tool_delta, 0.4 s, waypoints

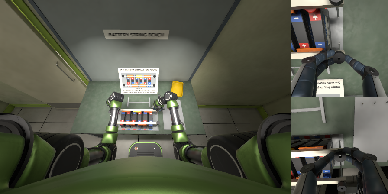R 108 823 343, 0 100 0, 100 0 3, 21, tips 0 -19 144, 12 17 146, -12 20 146. L -271 824 349, 0 100 0, -99 0 15, 21, tips 0 20 145, 12 -19 147, -12 -17 146. Base. Head 0 60. Camera 1834, 0 87 50, 100 0 0

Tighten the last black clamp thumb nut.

R500501501500500606482t500518492i500488495m500483494 L499498500501500605484t500481492i500517494m500515495 B500500500 E500500
